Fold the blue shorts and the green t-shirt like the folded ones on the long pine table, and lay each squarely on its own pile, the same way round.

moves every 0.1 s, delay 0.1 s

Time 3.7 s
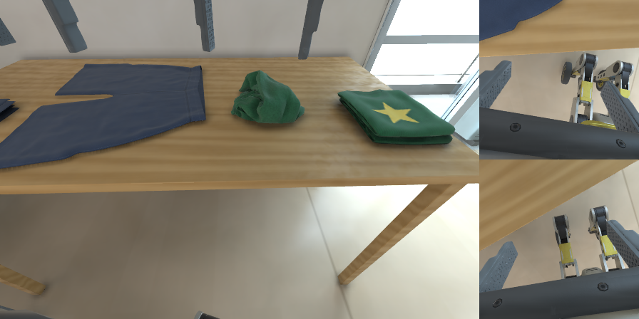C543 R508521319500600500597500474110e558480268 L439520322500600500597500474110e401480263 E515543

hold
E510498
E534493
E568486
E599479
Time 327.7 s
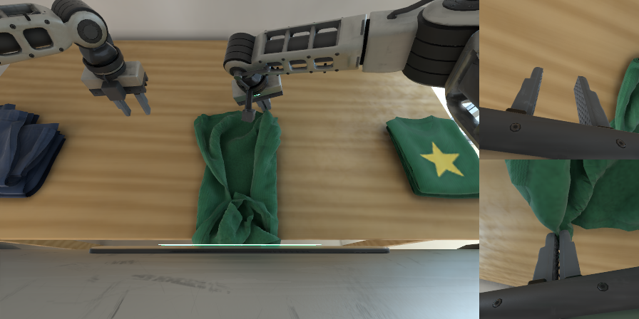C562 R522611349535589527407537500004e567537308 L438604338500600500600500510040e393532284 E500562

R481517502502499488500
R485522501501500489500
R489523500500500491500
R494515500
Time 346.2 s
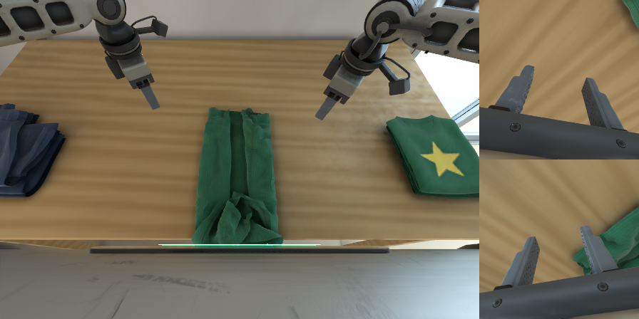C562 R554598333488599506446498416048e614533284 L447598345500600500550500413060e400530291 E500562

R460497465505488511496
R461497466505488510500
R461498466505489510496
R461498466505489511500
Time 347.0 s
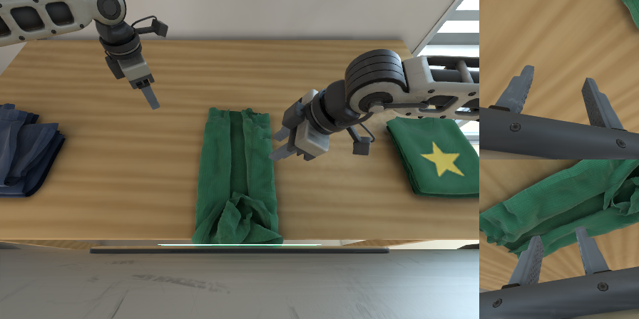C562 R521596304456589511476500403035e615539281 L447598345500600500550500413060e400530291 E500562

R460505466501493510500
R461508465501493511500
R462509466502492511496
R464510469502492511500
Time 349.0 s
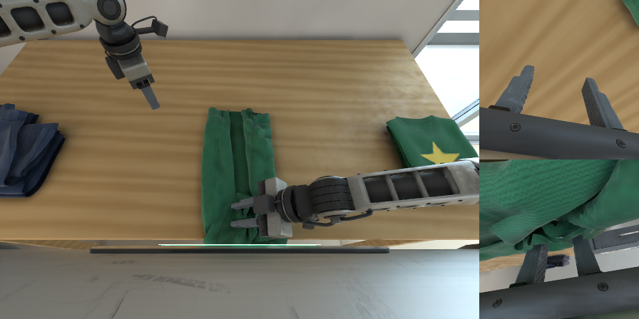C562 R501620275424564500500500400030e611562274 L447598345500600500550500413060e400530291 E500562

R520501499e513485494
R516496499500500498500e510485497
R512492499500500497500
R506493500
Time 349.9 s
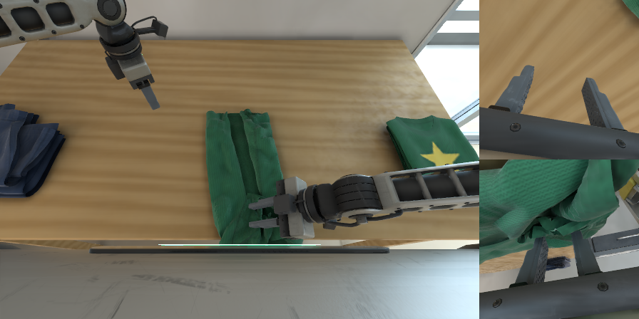C562 R510619274426567501499500400030e618554271 L447598345500600500550500413060e400530291 E500562

R518463513500500487500
R518468513500500487503e503466510 L500500500500501500500
R516477517500500487500 L501500501500503500500
R515486523499500488500 L503501501500505500496
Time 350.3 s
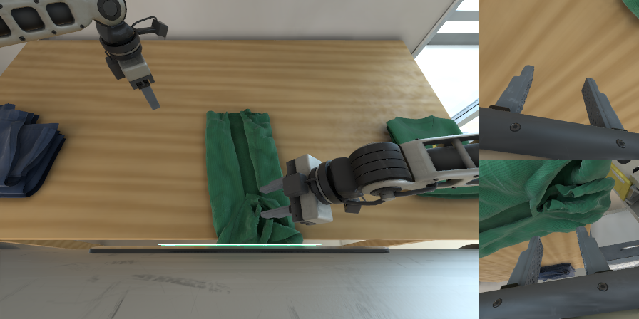C562 R517605279438579501499501400042e620541275 L447598345500600500549500413060e400530291 E500562

R514492531499500488500 L507501502500508499500
R513494538500500488504 L511502504500509498500
R512494544500500489500 L515502505501510498500
R512495549500500489503 L518503506501510499496
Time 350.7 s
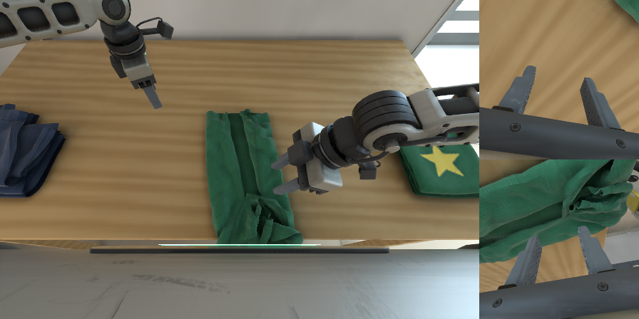C562 R523600292453588500499500400046e618532280 L450599346502600500540499408056e402531293 E500562

R511497551500500489500e482485521 L520503507501510499500
R509498551500500489500 L521504507500509498500e515502510
R507499550500500489500 L521504507500509498500e515499510
R504500548501500490500 L522504507501509498500
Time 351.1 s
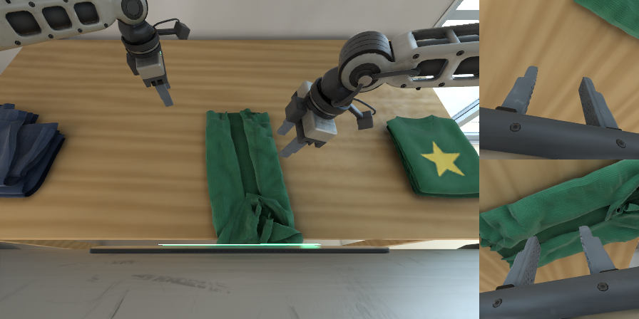C562 R528599313468595500500499400049e610526289 L458600349504600501526500404052e407532296 E500562

R501504545501500492500 L523504507501509498500
R497505545501500493500 L525503508500509498497
R495509544500500494500 L526505509500509498500
R494511545500500494500 L527506510500508498500
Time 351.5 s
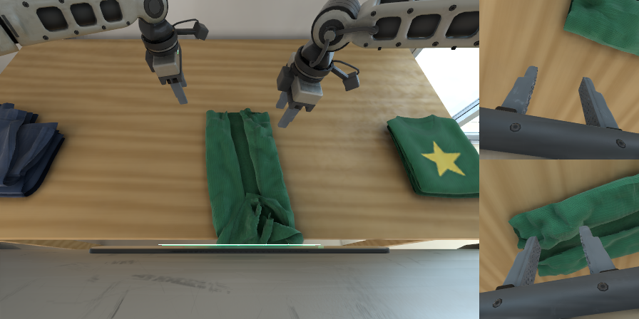C562 R529599333480598500500500400049e599525297 L468601352507600500513500401049e414533301 E500562

R494511544501500494500 L528506509501508498500
R494510541501500495500 L527505508501508498500
R496506526 L516503505
R499503510 L506501502
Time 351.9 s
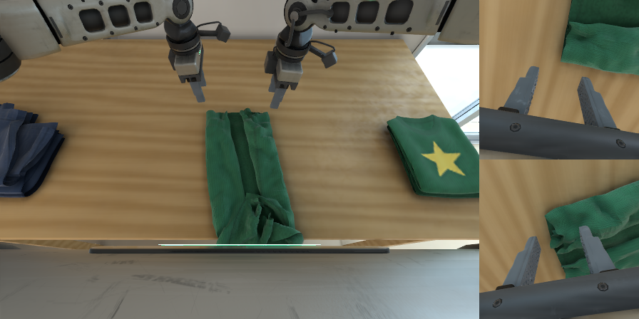C562 R526603351488599499500499400049e584529305 L479604355510600500501500400049e425535305 E500562

hold
R501500500
hold
hold
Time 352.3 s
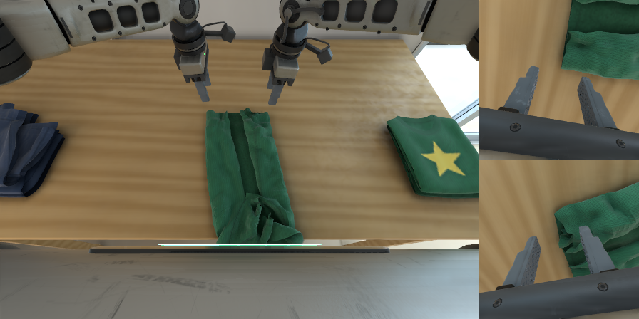C562 R526604353489599500500500400049e582529305 L481604356510599500500500400049e426536305 E500562

R494515499498500499500 L503516494497501500500
R488530497495500498500 L506530489494501501500
R488536496494500498500 L506535489494500501500e514517500
R492530498495500499500 L504529492495500501500e513512500
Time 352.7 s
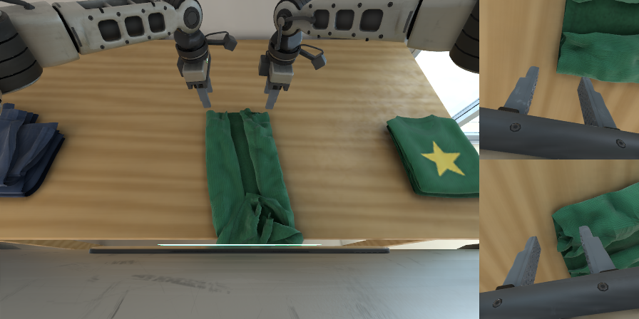C562 R523610353490599496500496400049e577533306 L482610354510599496499496400049e428539305 E500562

R496523499 L502523495
R499518500499500500500 L501519499
R501515500 L500515500
R500513499 L500513500
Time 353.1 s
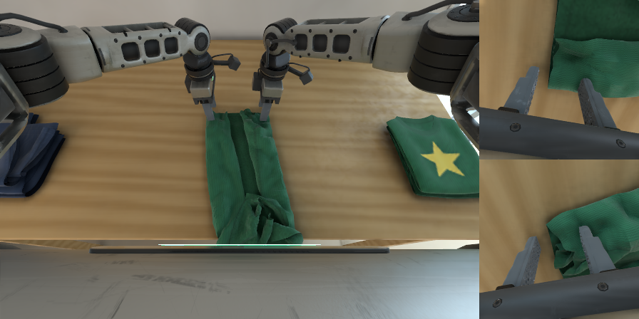C562 R521621352491599491500491400049e571540307 L483621352509599491499491400049e433545305 E500562

R500508500 L500508500
L500503500
hold
hold
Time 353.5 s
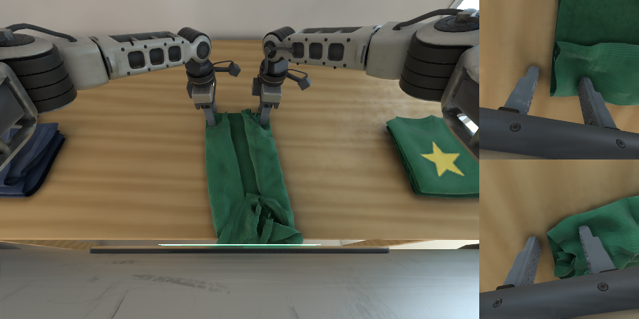C562 R521625352491599492500491400048e569542306 L483625351509599491499491400049e434547305 E500562

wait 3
R500501499499500500493 L500500499499500500493
R500501497499500500487 L500500497499500500487
R500501496498500500500 L501501496499500500500
R500500496498500500494 L500501496498500500494
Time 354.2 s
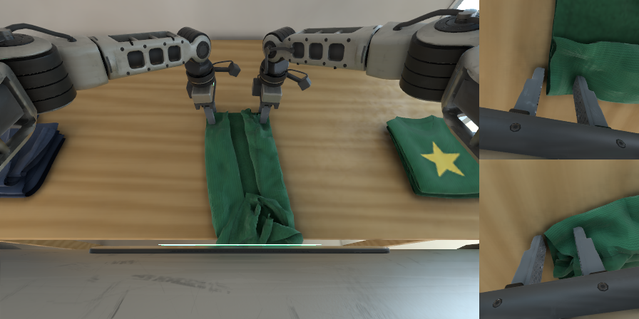C562 R521625352491599491500491400036e569543306 L483625351509599490499490400036e434547305 E500562

R500500496498500500500 L500500496
R500500496498500500494 L500500497498500500494
R500500496497500500500 L500500497497500500500
R500500496497500500494 L500500497497500500494
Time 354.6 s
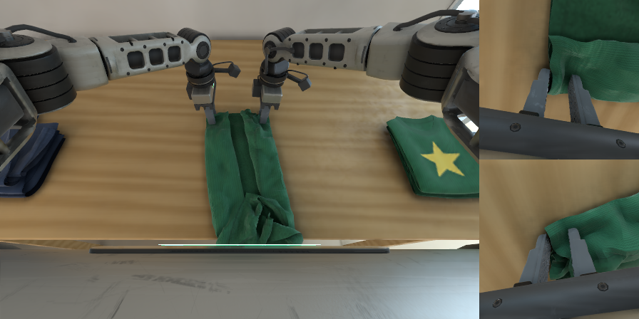C562 R521625350491599488500488401024e570543306 L483625349509599487499487401024e433547304 E500562

R500500496496500500500 L500500496497500500500
R500500496496500500494 L500500496496500500494
R500500497495500500500 L500500496494500500500
R500500497494500500500 L500500497494500500497
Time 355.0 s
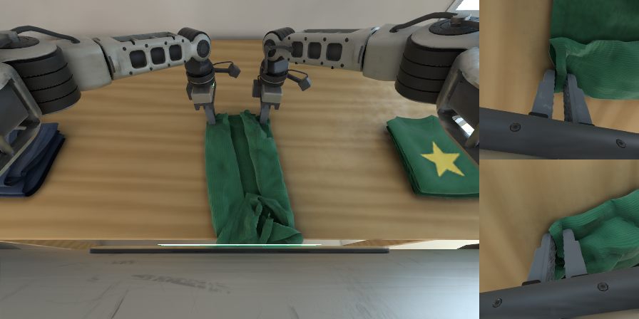C562 R521625348491598482500482402012e569543306 L483625348509598482499482402013e435548305 E500562

L500500498496500500500
L500501499
R499501499
R499501499499500500494 L500501500500500500495
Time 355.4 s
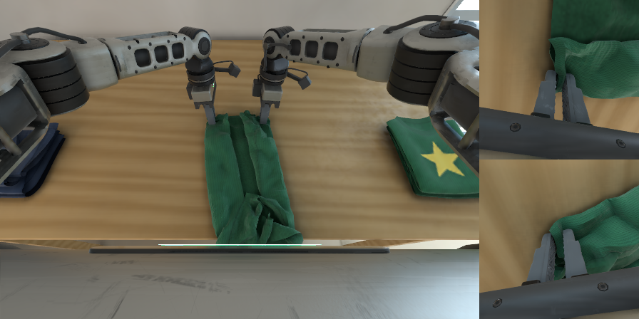C562 R521625348491597478500478402012e566544306 L483625347509597477499477403010e437548305 E500562

R499501499499500500494 L500500500500500500495
R500501500500500500494
hold
hold
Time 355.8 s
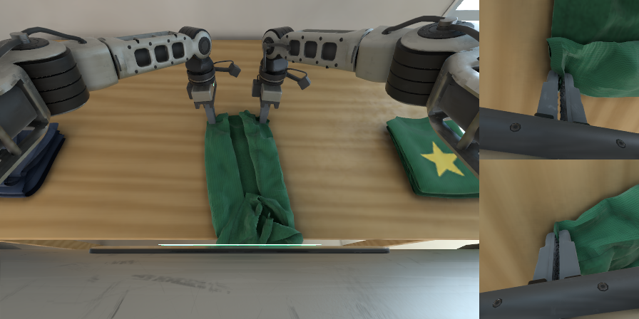C562 R521625348491597478500477403003e566545306 L483624347509597477499477403005e437548305 E500562

L499502501500500501490
hold
hold
hold
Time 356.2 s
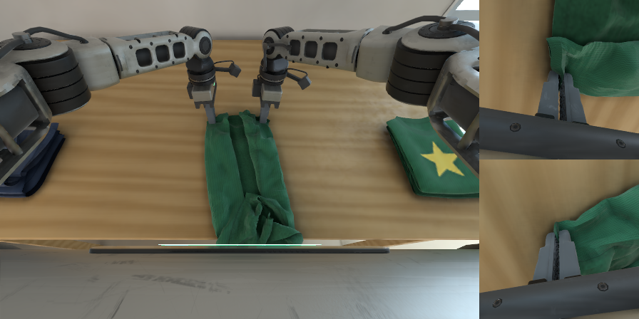C562 R521625348491597478500478403003e566544306 L483624347508597477499477403004e438548305 E500562

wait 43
R499493507506500500500 L498494508506499500500
R498486514511500500500 L498487516512499500500
R498485518512500500500 L498486521513500500500
R498491519511500500500 L498491522511500500500
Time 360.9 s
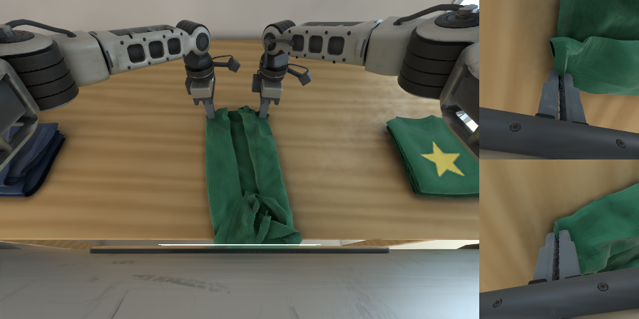C562 R521621351491599488500487401003e569542307 L483621351508599487499487401004e435546305 E500562

R499496522510500500500 L499495525510500500500e503493502
R499497524510500500500 L499497527510500500500
R499497525510500500500 L499497527510500500500
R499497523509500500500 L498498525509500500500
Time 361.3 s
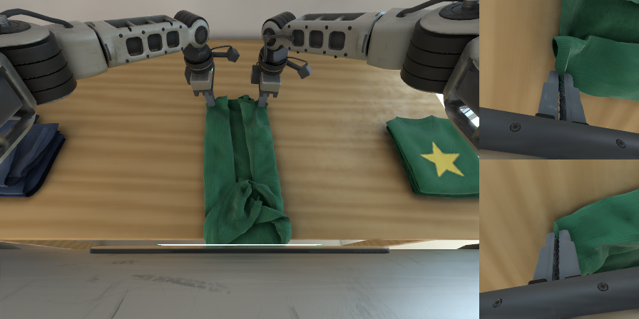C562 R520619361491600502500502400003e568540307 L482619362508600502499502400004e435544306 E500562

R500498515 L499498517506500500500
R500500506502500500500
hold
hold
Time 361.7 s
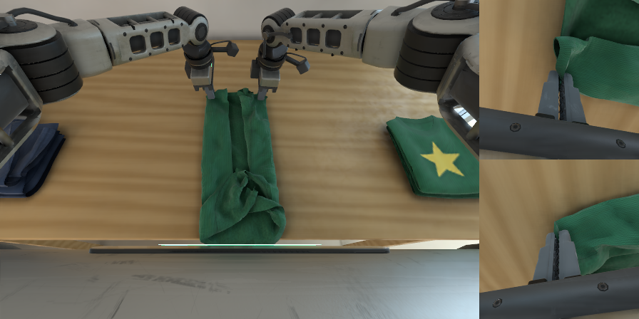C562 R520619366491599509500509400003e566540307 L482618367508599508499509400004e437544306 E500562

hold
hold
R500487498 L500487497501500500500
R500474495501500500500 L500474495
R500468494502500500500 L500468493502500500500
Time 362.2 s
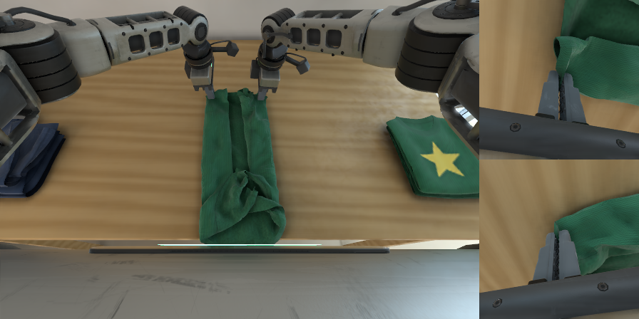C562 R520617366491599509500509400003e567538307 L482617367508599509499509400004e436543306 E500562

R500470492502500500500 L501470491502500500500e482480499
R500471490502500500500e517476498 L500471489502500500500
R501471487503500500500 L500472486502500500500
R501472484503500500500 L501473483503500499500
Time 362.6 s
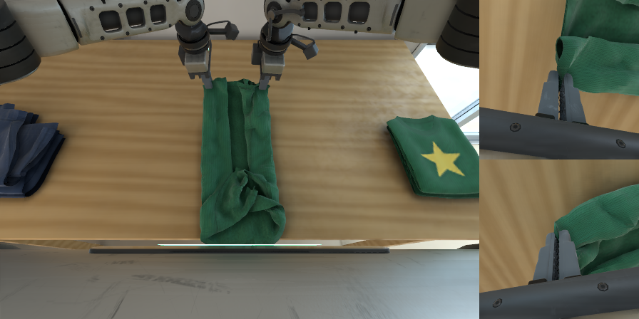C562 R520603362491599512500512401003e574529307 L482603363508599512499512401004e428534306 E500562

R501475481503500500500 L501474481503500500500
R500478480502500500500 L501477479503500500500
R501481479503500500500 L501481478503500500500
R501483477503500500500 L501484476503500500500
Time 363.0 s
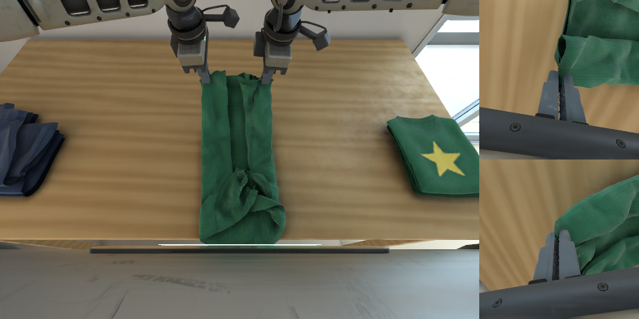C562 R520592355491598517500517401003e582520305 L482592355509598517499517401004e420528304 E500562

R501486475503500500500 L501486474503500500500
R501488473503500500500 L501487472503500500500
R501489472503500500500 L501489471503500500500e487489493
R502488472503500500500 L502489471504500500500
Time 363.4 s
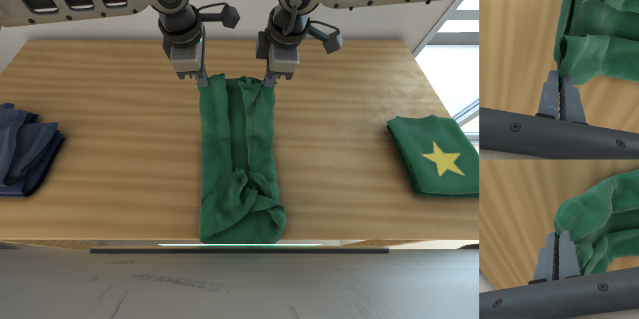C562 R521586344491597522500522402003e589514302 L483586344509597521499522402004e413525301 E500562

R502489473503500500500 L502490472503500500500
R501494483 L500494482
L500498494500500500500
hold
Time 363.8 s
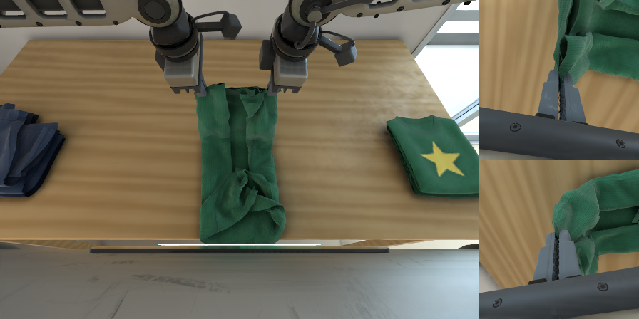C562 R521582334491596526500526404003e593511299 L483582334509596526500526403004e410522299 E500562

hold
hold
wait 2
B499500500
B491500500
